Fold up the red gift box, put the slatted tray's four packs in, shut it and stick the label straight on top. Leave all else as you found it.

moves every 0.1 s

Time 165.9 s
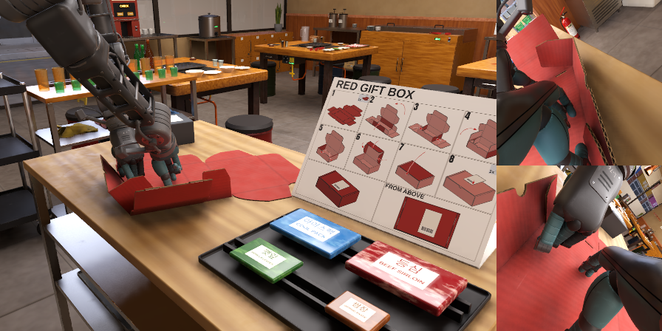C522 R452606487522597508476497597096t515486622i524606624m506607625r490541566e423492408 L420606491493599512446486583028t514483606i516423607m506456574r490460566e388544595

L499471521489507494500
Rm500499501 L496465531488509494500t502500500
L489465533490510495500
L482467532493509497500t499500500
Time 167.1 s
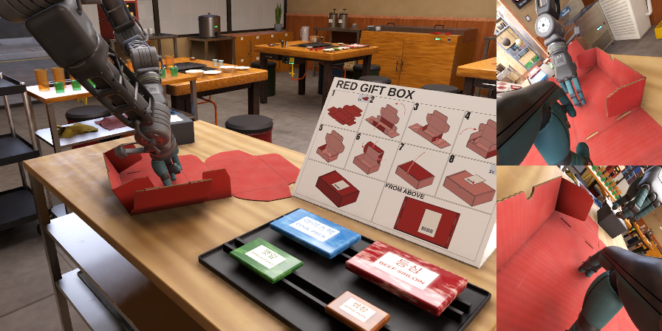C522 R452606487522597509476497597096t515486622i524606624m506606625r490541566e423492408 L433587531504600491463510592028t516483606i516423607m506456574r490460566e394532644

L534522531498499499500
L533524529498500499500
L532522527498500499500
L520514518e513490507
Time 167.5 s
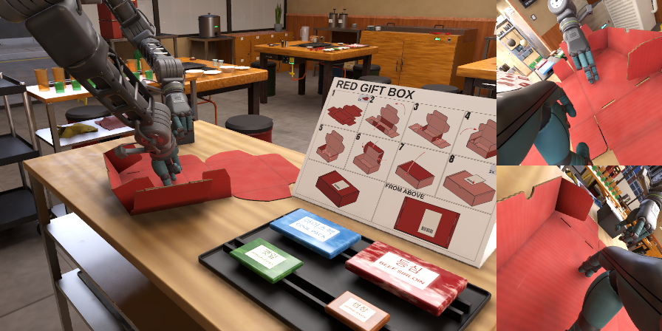C522 R452606487522597509476497597096t515486622i524606624m506606625r490541566e423492408 L448596543505599488463513592028t516483606i516423607m506456574r490460566e400526650

L506506507499500500500e507495503
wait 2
Rm499500500
L499500502
hold
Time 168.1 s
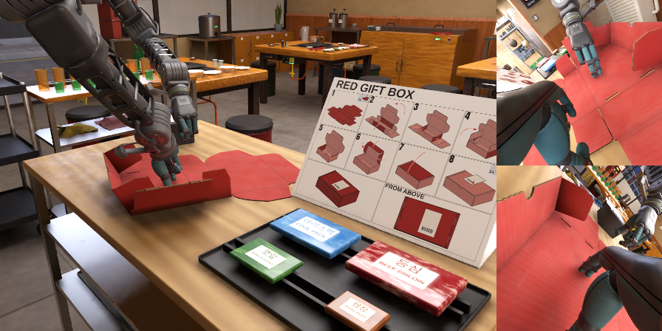C522 R452606487522597509476497597096t515486622i524606624m506607625r490541566e423492408 L449598544505599487463514592028t516483606i516423607m506456574r490460566e402525651

L498500501
hold
hold
hold
Rm501500500
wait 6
Rm501499500
hold
Rm501499501
hold
hold
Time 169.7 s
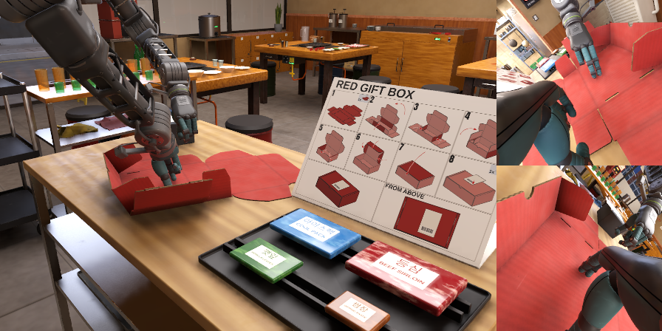C522 R452606487522597509476497597096t515486622i524606624m507606625r490541566e423492408 L449598544505599487463514592028t516483606i516423607m506456574r490460566e401525651

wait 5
Ri501486503m500499500
hold
hold
hold
L497514500
L495528499
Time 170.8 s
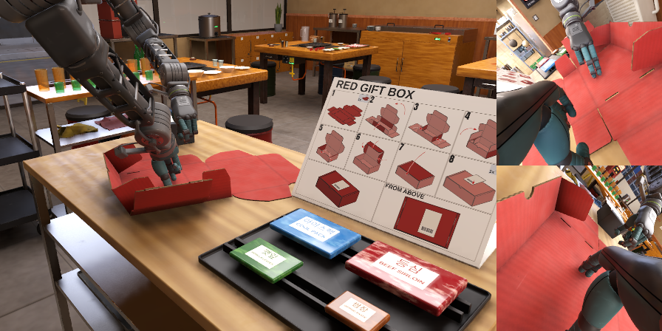C522 R452606487522597509476497597096t515486622i524606624m507606625r490541566e423492408 L449598544506599487463514592028t516483606i516423607m506456574r490460566e401526650

Rm499500501 L495531498
L499524499
Ri501486504 L502513496
L503504493499500499500
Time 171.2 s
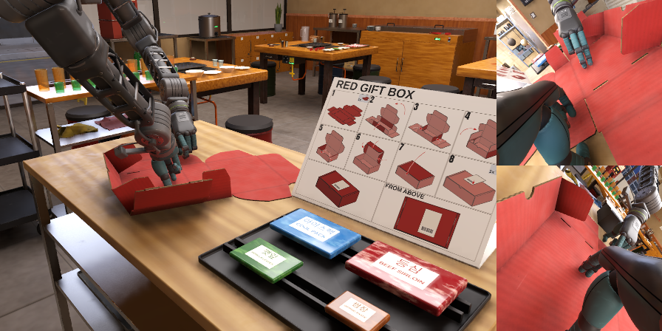C522 R452606487522597509476497597096t515486622i524606624m506606625r490541566e423492408 L448610542505599487463514592028t516483606i516423607m506456574r490460566e402529646

L502500495
Ri501486503
L500501501
hold
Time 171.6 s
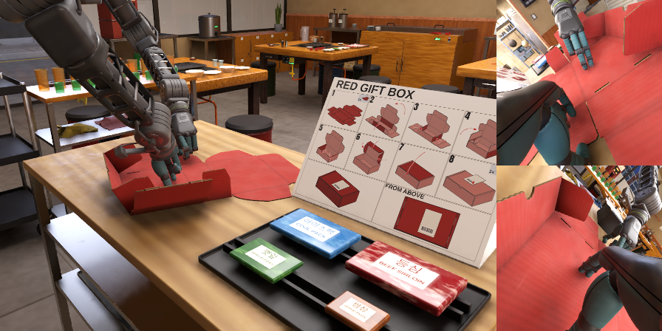C522 R452606487522597509476497597096t515485621i524605624m506606626r490541566e423492408 L449610540506599486463515592029t516484607i516423607m506456574r490460566e402530645

hold
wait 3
Rm500501500 L498503505
L497505508
L499505504
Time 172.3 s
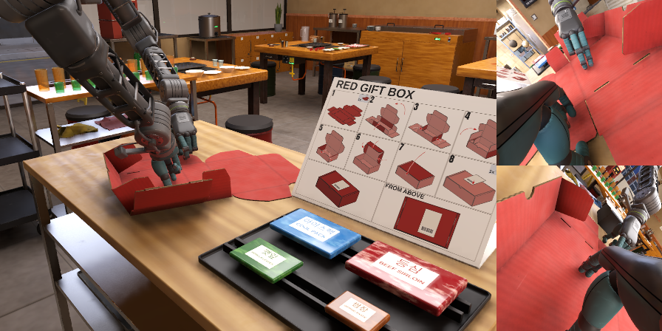C522 R452606487522597509476497597096t515485622i524605624m506606625r490541566e423492408 L449610541506599486463516592026t516481606i516423607m506456574r490460566e401529645

L501504499
L501504498t500502501
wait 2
Lt499500500
hold
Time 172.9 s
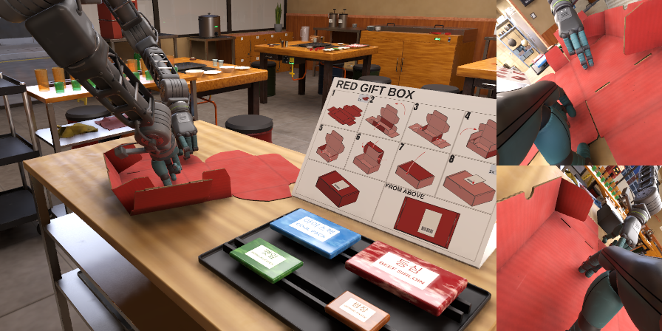C522 R452606487522597509476497597096t515485621i524605624m506606625r490541566e423492408 L449610540506599487463515592029t517484607i516423607m506456574r490460566e402530644

hold
hold
Lt499499500
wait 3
Rm500502499 Lt499499499
hold
hold
Rm500499500
hold
Lt499499500
L500504500
L501502499
Rt503506501 L501501498
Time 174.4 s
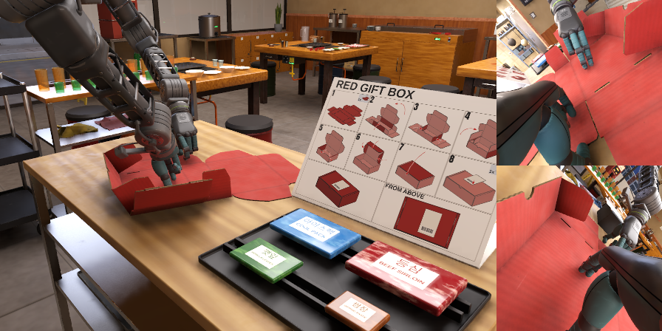C522 R452606487522597509476497597096t515485621i523605624m506607625r490541566e423492408 L449610540506599487463514592029t516484607i516423607m506456574r490460566e402530644

Lt498498499
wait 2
Rm500500501 L501501498
Ri502486504
hold
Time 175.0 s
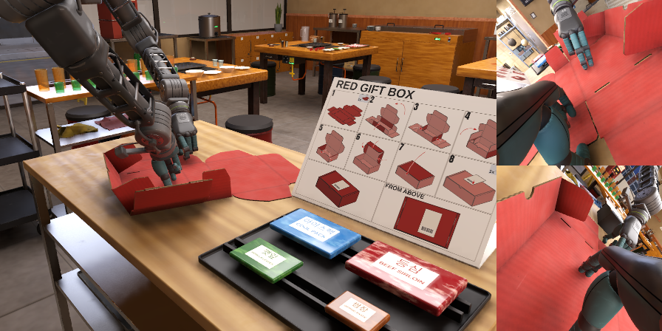C522 R452606487522597509476497597096t515485621i524605625m506607625r490541566e423492408 L449610540506599487463515592029t516484607i516423607m506456574r490460566e402530644

Lt499497499
Rt503507502i502486503m500499500
Ri502487503
hold
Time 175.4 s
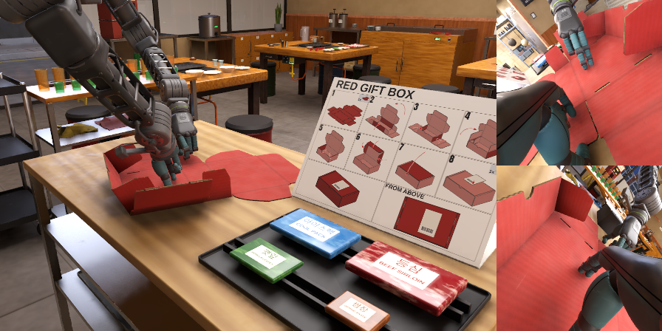C522 R452606487522597509476496597096t515484621i524604625m506606625r490541566e423492408 L449610540506599487463515592029t516484607i516423607m506456574r490460566e402530644

hold
Rt503508502
Ri501487503
Lt499496499
R499513497498500499500
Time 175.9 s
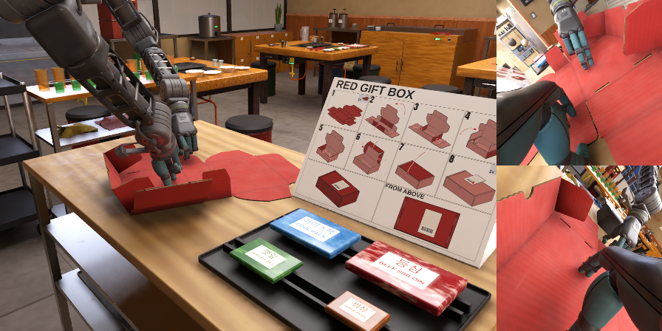C522 R452606487522597509476496597096t515485621i524605625m506606625r490541566e423492408 L449610540506599487463515592029t516484607i516423607m506456574r490460566e402530644

Rt503507501
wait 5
Rt504507502
hold
Rt504508502
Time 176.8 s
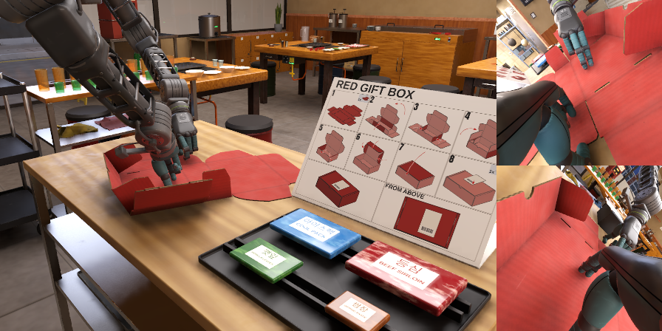C522 R452606487522597509475496597096t515485621i524605625m506606625r490541566e423492408 L449610540506599487463514592029t516483607i516423607m506456574r490460566e402530644

hold
hold
Lt498496498
hold
hold
Rt503509502
hold
Lt498497499
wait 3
Rt504509503
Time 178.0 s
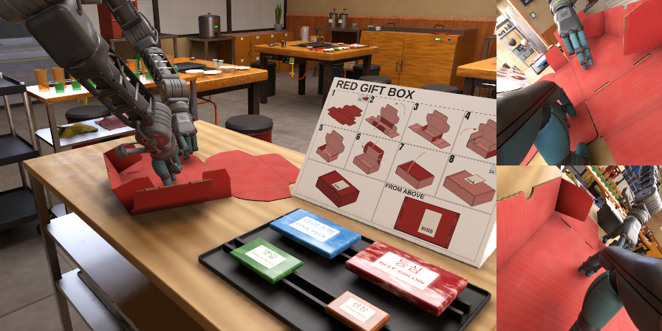C522 R452606487522597509476497597096t515485621i524605624m506606625r490541566e423492408 L449610540506599487463514592028t516483606i516423607m506456574r490460566e402530644

hold
Rt504510503 Lt499497499
hold
hold
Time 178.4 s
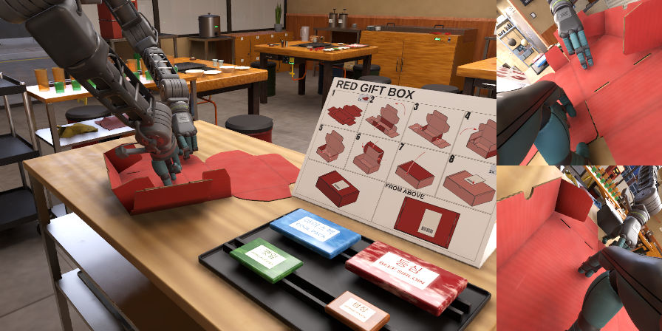C522 R452606487522597509475496597096t515484621i524604625m506606625r490541566e423492408 L449610540506599487463514592028t516483607i516423607m506456574r490460566e402530644

hold
Rt503510502 Lt498498499
Rt503509502
hold
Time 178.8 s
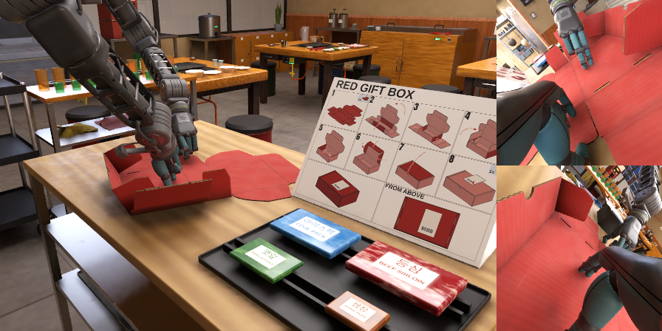C522 R452606487522597509476497597096t515485622i524605624m506606625r490541566e423492408 L449610540506599487463515592028t516483607i516423607m506456574r490460566e402530644

Rt504508501
Rt504507501
L501501498498501500500
L501501498497501499500
Lt499497499
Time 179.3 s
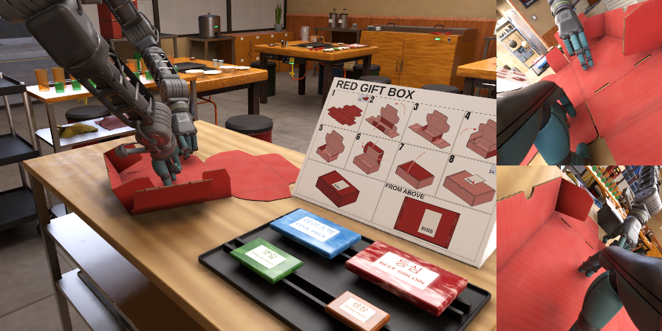C522 R452606487522597509475497597096t515485621i524605624m506606625r490541566e423492408 L449610540506599485463516592029t516483607i516423607m506456574r490460566e402529644

Rt503507502 L501501498
L501500498498500499500
L501499498495500498500
L501498498493500497500
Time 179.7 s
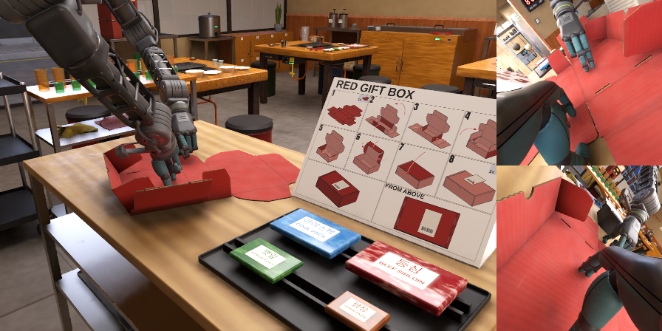C522 R452606487522597509475496597096t515485621i524605625m506606625r490541566e423492408 L449609540508598481463520591028t516483607i516423607m506456574r490460566e402529645

L501497498492501497500
L501496498491501497500
L502495498491500496500
L501494497491500496500
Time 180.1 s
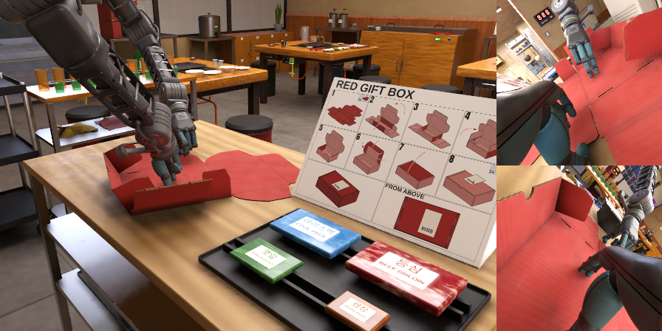C522 R452606487522597509476496597096t515485621i523605625m506606625r490541566e423492408 L449608540512595471464531588029t516483607i516423607m506456574r490460566e402527648

L501493496491500496500
L502491496491500496500
L502489496491501497500
L502489495493501497500
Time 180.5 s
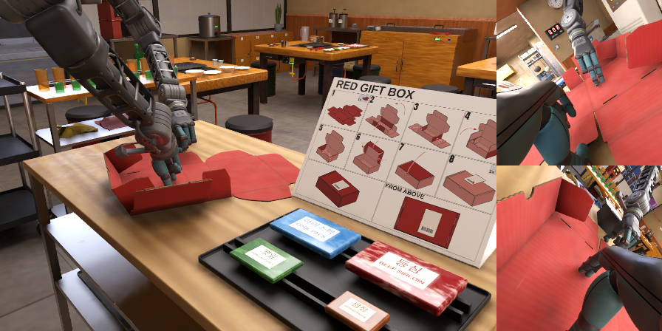C522 R452606487522597509475496597096t515485621i523605625m506606625r490541566e423492408 L449605540516591462466541584029t516484607i516423607m506456574r490460566e405524651

L503493495495500498500
Ri502487503 L500497495
hold
hold
Lt500496498
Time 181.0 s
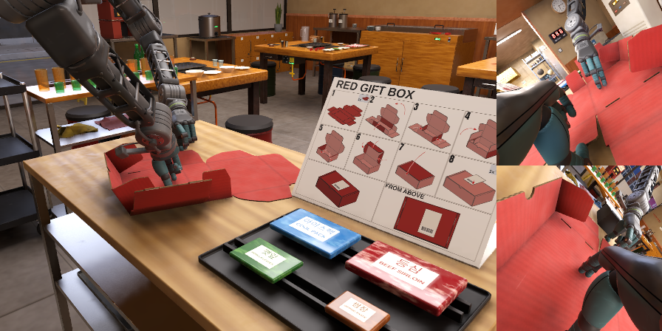C522 R453606487522597509476496597096t516485621i523604625m506606625r490541566e423492408 L449604540517589459466545583029t515483607i516423607m506456574r490460566e405523651

hold
hold
Lt501497499
hold
Ri503487503 Lt501498499
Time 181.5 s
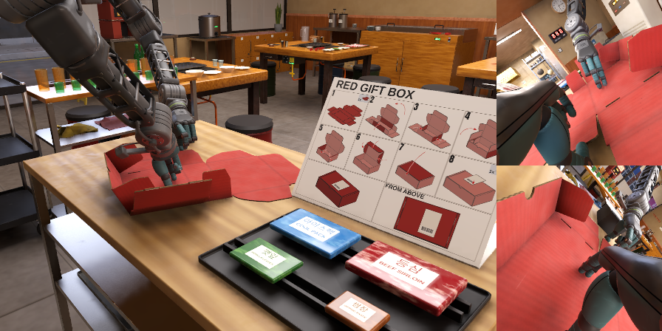C522 R453606487522597509476496597096t516484621i523604625m506606625r490541566e423492408 L449604540517590459466545583027t516482606i516423607m506456574r490460566e405523651

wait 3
Lt500499499
Lt500499500
hold
hold
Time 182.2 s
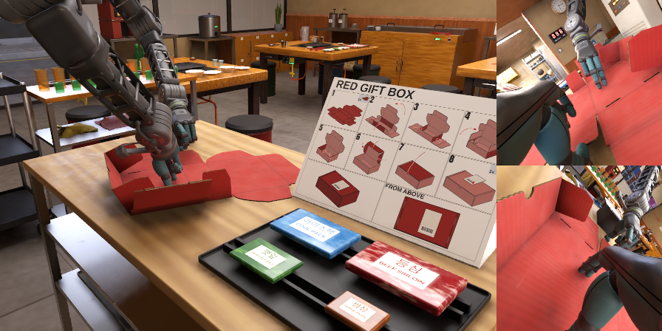C522 R453606487522597509476496597096t516484621i524604625m506606625r490541566e423492408 L449604540517589459466545583029t516483607i516423607m506456574r490460566e405523651

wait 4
Lt500497499
hold
hold
hold
Lt501497498
Lt500497498
hold
hold
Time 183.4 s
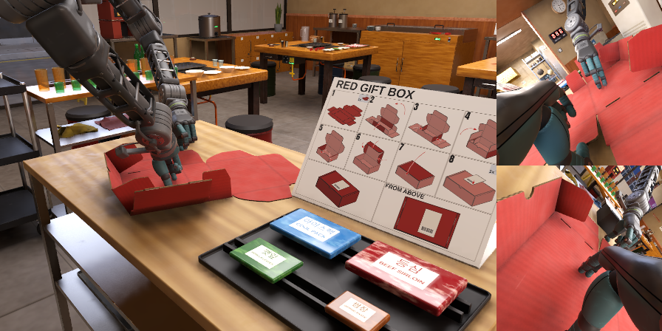C522 R453606487522597509476496597096t516484621i524604625m506606625r490541566e423492408 L449604540517589459466545583028t516483606i516423607m506456574r490460566e405523651

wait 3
Rt502507501 Lt500498499
hold
Ri502487503
hold
Rt502508502
L501494493
L501489492t501498499
L502486489
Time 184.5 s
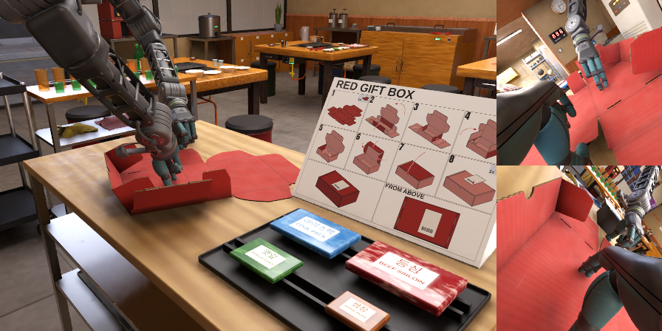C522 R453606487522597509476496597096t516484621i524604625m506606625r490541566e423492408 L450602540517589459466545583028t516483607i516423607m506456574r490460566e405523652

Rt502509502 L503486488
L503486484502501501500
L503489483507501503500
Rt502510503 L498498495510500505500
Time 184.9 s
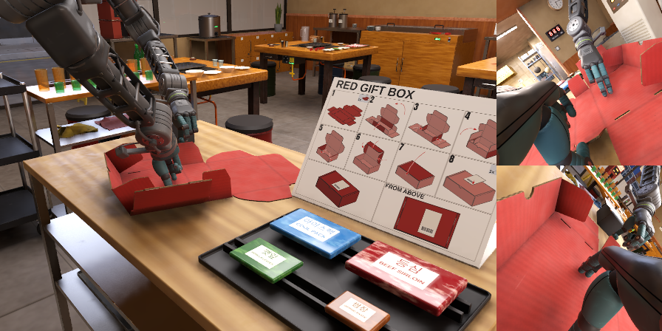C522 R453606487522597509476496597096t516484621i524604625m506606625r490541566e423492408 L451596537515592464466539586028t516482606i516423607m506456574r490460566e402525651

L492509512510499505500
L490524520509500504500
Rt502509502 L494534517507500503500t500502501
L498529506504500501500t499502501
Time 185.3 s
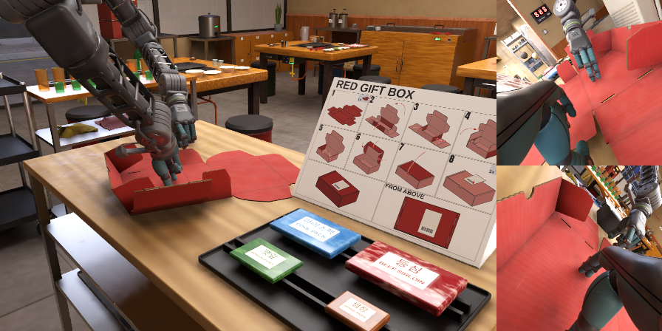C522 R453606487522597509476497597096t515485622i523605624m506606625r490541566e423492408 L449605542509597476464526590026t517481606i516423607m506456574r490460566e400527650

L499515499
L502504493
Rt502507501 L505499488
L506488483
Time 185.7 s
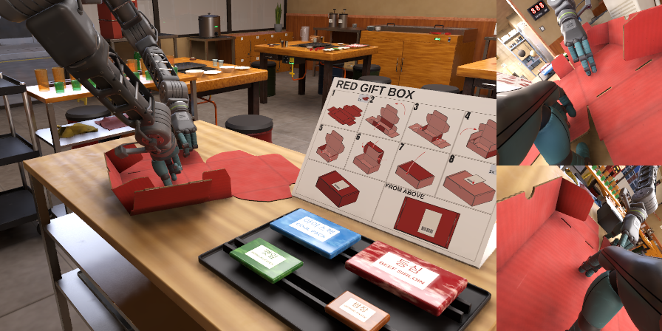C522 R453606486522597508476497597096t515486622i523606624m506607625r490541566e423492408 L450608539509597477464525590028t516483607i516423607m506456574r490460566e401529646

Rt503506501 L507475479
L510472473503500502500
L512477467508500504500
L515487463510500504500
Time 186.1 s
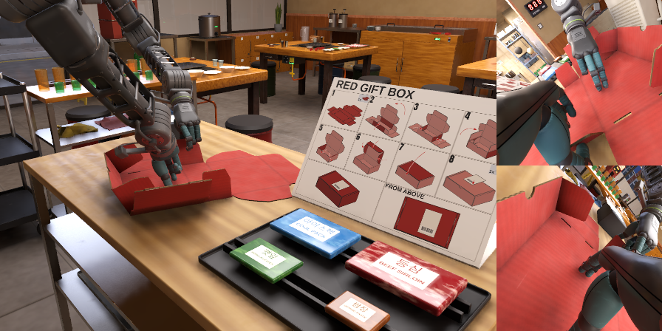C522 R453606486522597508476497597096t515486621i523606624m506607625r490541566e423492408 L454598528507598482464519591028t516483607i516423607m506456574r490460566e405532638

L515498462509500503500
Ri503485504 L514511465506500502500
L512520470503500501500
L509526478
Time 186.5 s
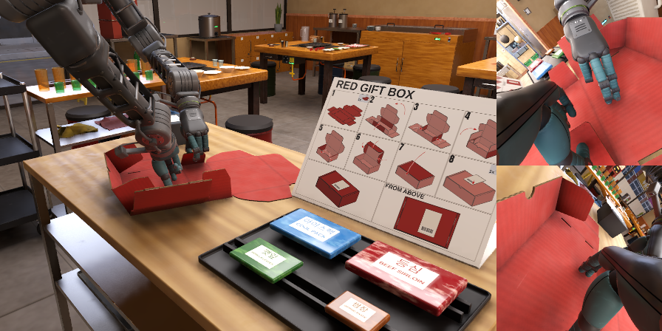C522 R453606486522597508476497597096t515486621i524606624m506607625r490541566e423492408 L460602513503600491463509593028t516483607i516423607m506456574r490460566e414535620

Rm500498501 L506526485t501500499
L502519493
L499507500
Rm500498501 L495495509t500501500
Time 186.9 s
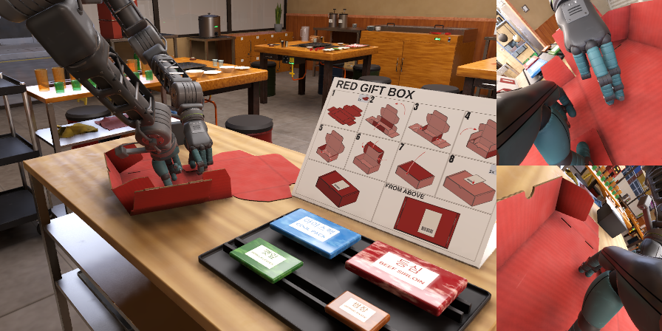C522 R453606487523597509476497597096t516486621i524605624m507607625r490541566e423492408 L462607508503600492463509593028t517482606i516423607m506456574r490460566e415535613

Ri503486503 L491480517
L488471527
L486473533
L485474534
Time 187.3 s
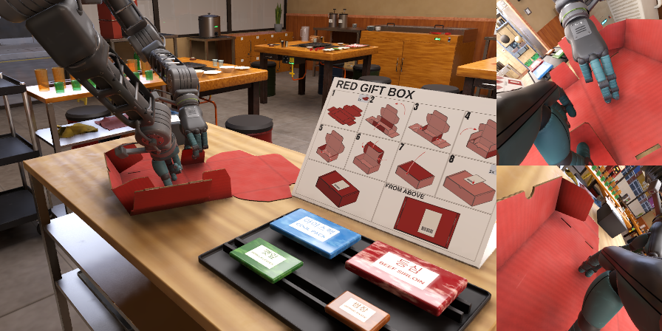C522 R453606487523597509476497597096t516486621i524605624m507606625r490541566e423492408 L458598517504600491463509592028t517483607i516423607m506456574r490460566e411534625

Rt502507502 L484471531
L480475532
Rm500498500 L473485536
L467495539
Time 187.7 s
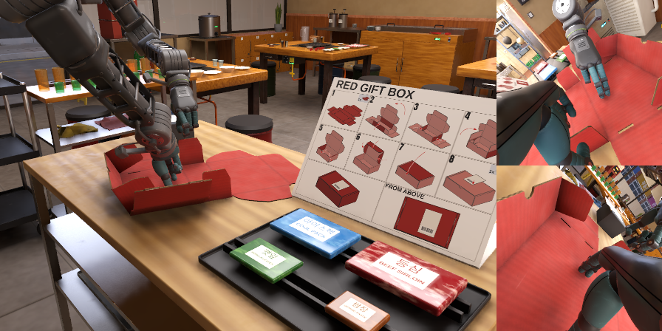C522 R453606487522597509476497597096t516485621i524605624m507606626r490541566e423492408 L452588529504600491463510592028t517483607i516423607m506456574r490460566e404531641

Ri502486503 L465501539
L462507535
Rm499500500 L459512529499500500500
L457516522
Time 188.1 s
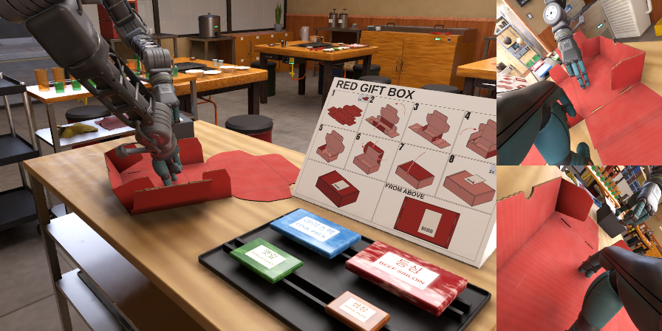C522 R453606487522597509476497597096t516485621i524605624m506605625r490541566e423492408 L435590545504599491463510592028t517483607i516423607m506456574r490460566e390526655

L457518517498500499500
Rm500501500 L457519515498500499500
L457519514498500499500
Rt502506501m501501500 L470514509
